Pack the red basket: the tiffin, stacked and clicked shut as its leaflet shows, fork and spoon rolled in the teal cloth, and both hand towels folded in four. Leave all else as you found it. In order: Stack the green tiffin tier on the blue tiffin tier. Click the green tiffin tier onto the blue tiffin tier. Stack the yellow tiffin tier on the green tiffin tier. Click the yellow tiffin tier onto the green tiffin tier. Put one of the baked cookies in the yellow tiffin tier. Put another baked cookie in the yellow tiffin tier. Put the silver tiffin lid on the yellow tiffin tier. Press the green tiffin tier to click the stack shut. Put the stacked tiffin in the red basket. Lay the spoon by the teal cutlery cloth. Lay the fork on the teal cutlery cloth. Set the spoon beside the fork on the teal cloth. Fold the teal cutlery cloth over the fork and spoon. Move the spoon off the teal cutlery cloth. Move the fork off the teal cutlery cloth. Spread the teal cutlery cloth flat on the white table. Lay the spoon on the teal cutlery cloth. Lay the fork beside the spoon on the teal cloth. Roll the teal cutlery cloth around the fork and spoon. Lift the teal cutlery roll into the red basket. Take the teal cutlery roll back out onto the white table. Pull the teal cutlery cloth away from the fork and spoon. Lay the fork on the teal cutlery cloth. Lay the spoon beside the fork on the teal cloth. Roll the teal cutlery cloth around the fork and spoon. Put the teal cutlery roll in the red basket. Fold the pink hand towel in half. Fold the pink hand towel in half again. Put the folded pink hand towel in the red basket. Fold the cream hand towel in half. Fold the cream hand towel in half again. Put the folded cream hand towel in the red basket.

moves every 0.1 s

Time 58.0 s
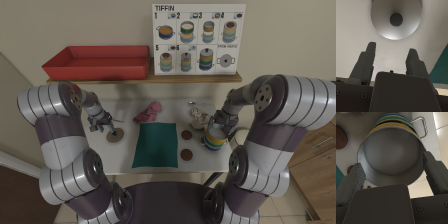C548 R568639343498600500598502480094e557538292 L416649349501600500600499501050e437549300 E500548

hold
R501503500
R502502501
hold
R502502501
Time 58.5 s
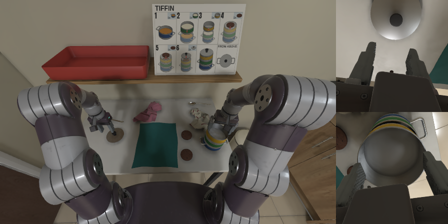C548 R568639344498600500598502480094e557538291 L416649349501600500600499501050e437549300 E500548

hold
R502502500
R503502501
hold
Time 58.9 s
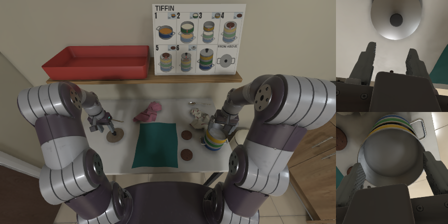C548 R569639344498600500598502480094e557538292 L416649349501600500600499501050e437549300 E500548

hold
R502502500
hold
hold
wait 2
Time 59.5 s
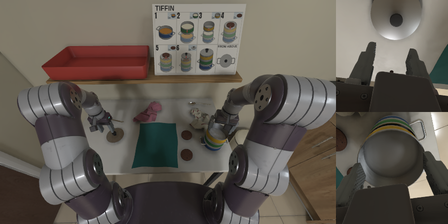C548 R569639344498600500598502480094e558538292 L416649349501600500600499501050e437549300 E500548

R502501500
hold
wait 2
R501498499500500499497
R502496499500500497489
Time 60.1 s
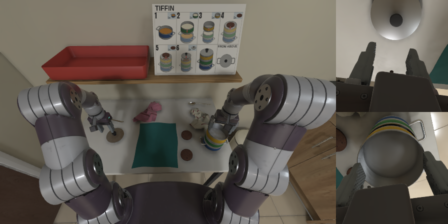C548 R569639344498600500598502480094e558538292 L416649349501600500600499501050e437549300 E500548

R501497498
R499499497500500498491
R498500497
R498501497
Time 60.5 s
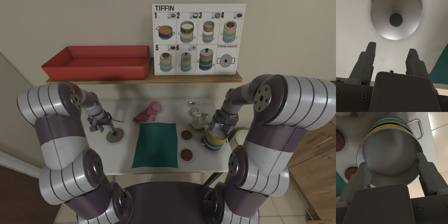C548 R569639343502600500598498480074e557538291 L416649349501600500600499501050e437549299 E500548

R498504498
R499506498
R500507499
R500507499500500500497
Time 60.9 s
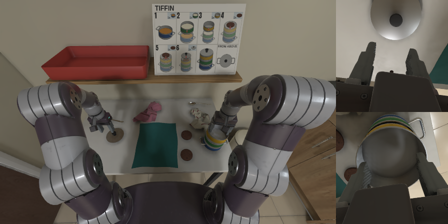C548 R568641343502600500598498480074e557538292 L416649349501600500600499501050e437549299 E500548

R500507499
R500507498
hold
hold
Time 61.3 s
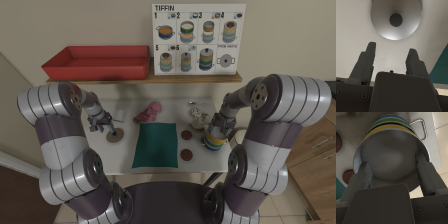C548 R568644343502600500598498480071e557539294 L416649349501600500600499501050e437549299 E500548

hold
hold
hold
R500500500500500500507
hold
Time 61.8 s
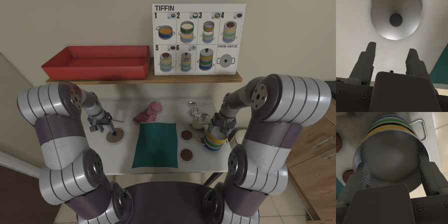C548 R568644343502600500598498480078e557539294 L416649349501600500600499501050e437549299 E500548

hold
R500499499
R500499499500500500505
hold
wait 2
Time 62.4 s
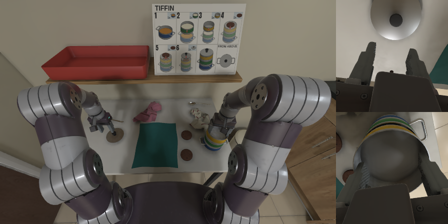C548 R568644343502600500598498480080e557539294 L416649349501600500600499501050e437549299 E500548

R500499499501500500508
hold
hold
hold
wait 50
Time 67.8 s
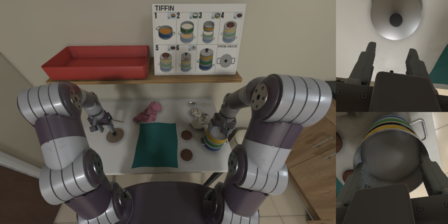C548 R568644343502600500598498480082e557539293 L416649349501600500600499501050e437549299 E500548

R500498499500500501507
R500496500500500501509
R501494500
R501494499500499501509
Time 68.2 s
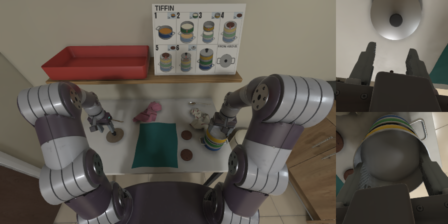C548 R568643343501600500598499480083e557539293 L416649348501600500600499501050e437549299 E500548

R500495499
R500495499
hold
hold
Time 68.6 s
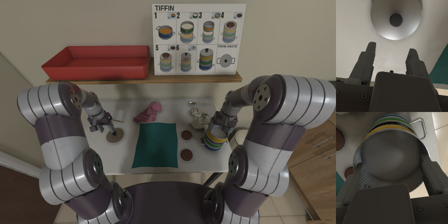C548 R568641343500600500598500481083e557538292 L416649349501600500600499501050e437549299 E500548

hold
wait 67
R500499500501500499500
R500499500503500498500
R500499499504500497500
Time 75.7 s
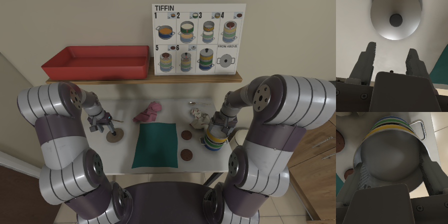C548 R568641343502600503598499481083e557538291 L416649348501600500600499501050e437549299 E500548

R500499499504500497500
R500500499503500497500
R500500500503500497500
hold
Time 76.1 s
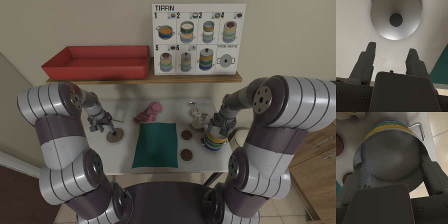C548 R568642343506600507598496481083e555537290 L416649349501600500600499501050e437549299 E500548

hold
hold
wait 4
R500501499
R500502499
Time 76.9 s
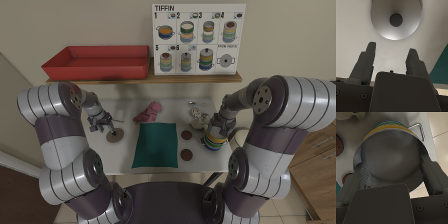C548 R568642343506600507598495481083e555537290 L416649349501600500600499501050e437549299 E500548

R501502499
R501502499
R500502498501500500500
R500502498
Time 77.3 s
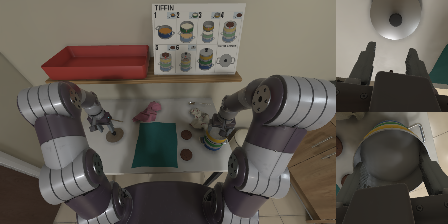C548 R568643343506599508598495481083e556537290 L416649348501600500600499501050e437549299 E500548

R500502499
R500502499
R500502499
R500502499
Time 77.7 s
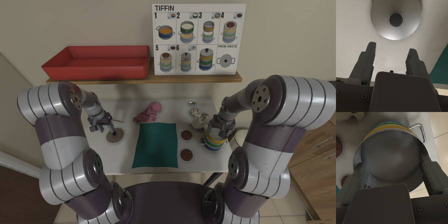C548 R568644343506599508598495481083e556538291 L416649349501600500600499501050e437549299 E500548

R500503499
R500499499
hold
hold
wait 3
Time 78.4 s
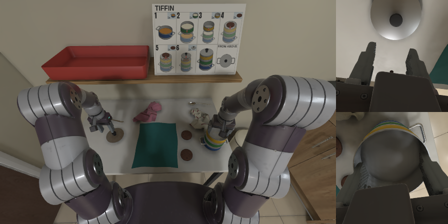C548 R568644343506599508598495481083e556538291 L416649349501600500600499501050e437549299 E500548

hold
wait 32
R500499499500500500490
R500499499500500500490
R501500499500500500497
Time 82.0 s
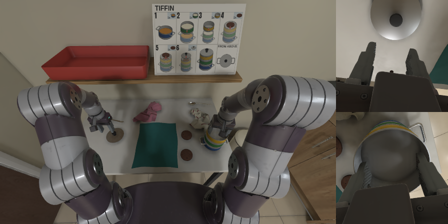C548 R568644343506599508598495481073e556538291 L416649349501600500600499501050e437549299 E500548

hold
hold
hold
R500501499500500501497
R500503500499500501493
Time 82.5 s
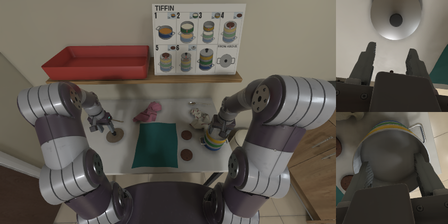C548 R568645343506600508598496481067e556538291 L416649349501600500600499501050e437549299 E500548

R500505500498500502500
R500506500497500503495
R500507500497501503500
R500508500497501503500
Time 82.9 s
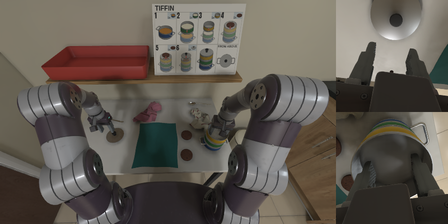C548 R568647343503600504598498481058e557540295 L416649349501600500600499501050e437549299 E500548

R500506500497500502500
R500504499498500501500
R500502499
R500500499500500501497
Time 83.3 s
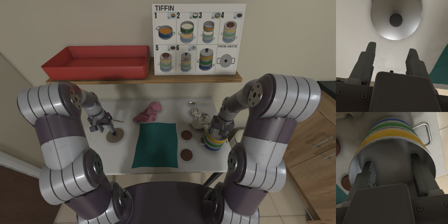C548 R568650344500600501598500480058e558541297 L416649348501600500600499501050e437549299 E500548

hold
R500499499500500500500
hold
hold
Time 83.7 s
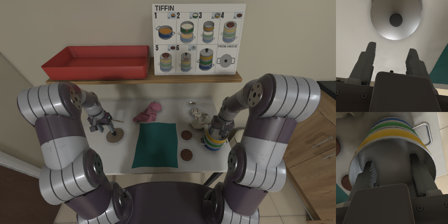C548 R568650344500600500598500480055e558541298 L416649349501600500600499501050e437549299 E500548

hold
R501501500
R501504500
R500506499
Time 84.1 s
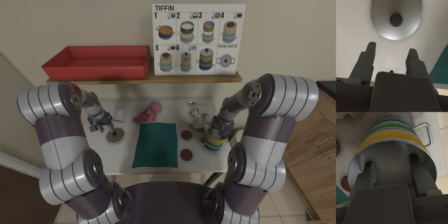C548 R568651344500600500598500480055e558542298 L416649349501600500600499501050e437549299 E500548

R500506499
R500508499
R500510499
R500511499
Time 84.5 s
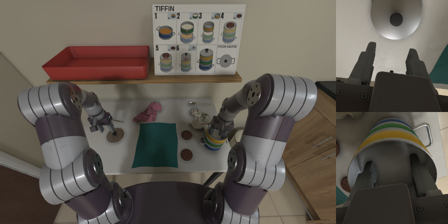C548 R568651344500600501598500480055e559542300 L416649349501600500600499501050e437549300 E500548

R500511499
hold
R500512499
hold
hold
hold
R500513499
hold
hold
R500512499
hold
R500513499
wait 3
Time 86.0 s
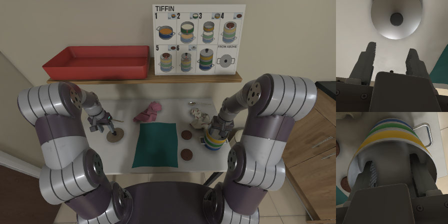C548 R569651345500600501598500480055e559542300 L416649349501600500600499501050e437549300 E500548

R500499500
R500496499
R500488499
R498481496500502499508
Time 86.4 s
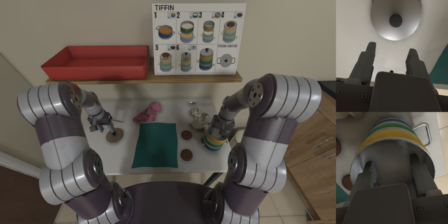C548 R568648343500600500598500480055e558541297 L416649348501600500600499501050e437549299 E500548

R489481493500507500500
R478487491500512500508
R467493488500516500500
R461497485500516500505
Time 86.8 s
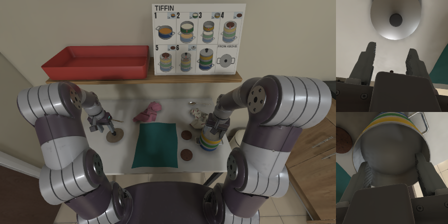C548 R558644339501600500593499462073e553538291 L416649348500600500600500501050e437549299 E500548

R458501482500516501500
R458506480500516501508
R458512478500516501500
R459520477499516501510
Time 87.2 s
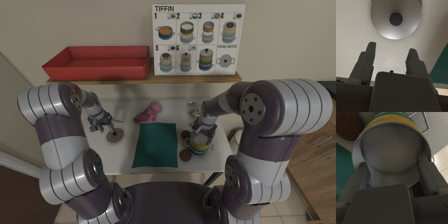C548 R541644333501600502582500442077e547536287 L416649349500600500600500501050e437549300 E500548

R464529479498515501500
R500500501500500500500
R511498507500495500500
hold
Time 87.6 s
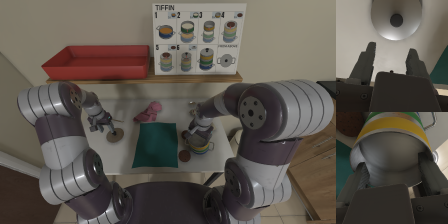C548 R538644331502600501579499439079e546535283 L416649348501600500600499501050e437549299 E500548

R500500498500500501497
hold
R500498499
hold
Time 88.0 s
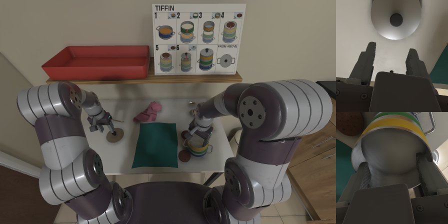C548 R539644331501600501579500439074e546535284 L416649349501600500600499501050e437549299 E500548

hold
hold
R501499499500500500511
R502499499
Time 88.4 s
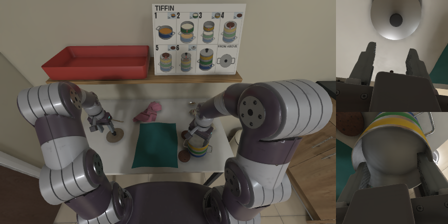C548 R539644331501600501579500439076e546535284 L416649349501600500600499501050e437549299 E500548

R503499499
R504499500
R504499500
R504499500500500500500
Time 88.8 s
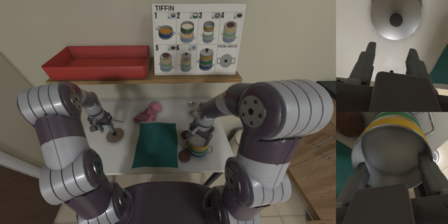C548 R540644331500600501579501439080e546535285 L416649349501600500600499501050e437549299 E500548

R504500500
R505500500
R505500500499500499500
R505500499
